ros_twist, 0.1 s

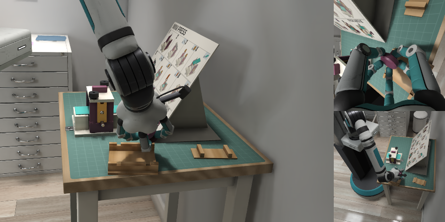R 547 -91 68, 10 66 -74, -48 -62 -62, 39, tips 0 -28 146, 23 -7 144, 16 22 146, -17 22 146, -21 -7 143. Base. Camera 593 -854 411, -1 94 -35, 100 3 7

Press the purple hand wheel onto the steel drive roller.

twist: {linear: {x: -0.052, y: 0.015, z: 0.006}, angular: {x: -0.08, y: -0.67, z: 0.79}}
gripper: {position: 0.025}
thumb: {thumb_x: 0.000, thumb_y: 0.000, thumb_z: 0.000}
index: {index_x: -0.002, index_y: -0.013, index_z: 0.000}
middle: {middle_x: 0.000, middle_y: 0.000, middle_z: 0.000}
ring: {ring_x: -0.005, ring_y: 0.016, ring_z: 0.006}
little: {little_x: 0.011, little_y: 0.000, little_z: -0.009}
cmd_vel: {linear: {x: 0.000, y: 0.000}, angular: {z: 0.00}}
